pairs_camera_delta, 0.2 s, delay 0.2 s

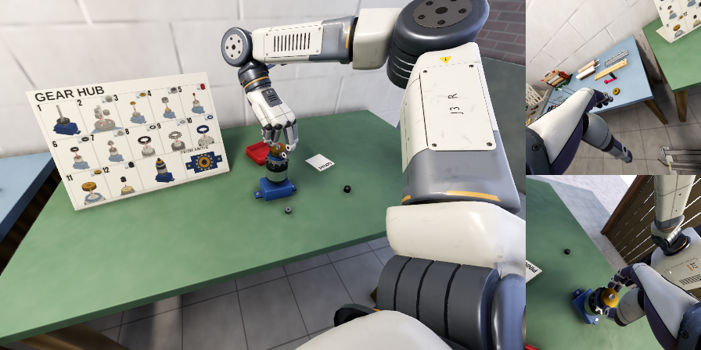R 37 -68 520, 0 76 66, 63 51 -59, 33, tips 15 22 124, 24 70 125, 6 70 125, -10 43 56, -22 42 51. L -596 226 50, 0 76 65, 58 53 -62, 96, tips 15 12 123, 21 -106 124, 4 -106 125, -13 -107 122, -28 -104 102. Base. Head -36 41. Camera 1293, 0 -76 -65

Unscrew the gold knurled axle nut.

R: position x=+0 y=+0 z=+0 rotation rx=+0.1 ry=-4.2 rz=-4.0 grip=+8 thumb thumb_x=-1 thumb_y=-3 thumb_z=+0 index index_x=+0 index_y=+4 index_z=+0 middle middle_x=+0 middle_y=+5 middle_z=+0 ring ring_x=+0 ring_y=+0 ring_z=+0 little little_x=+0 little_y=+0 little_z=+0 | L: position x=+1 y=+0 z=+0
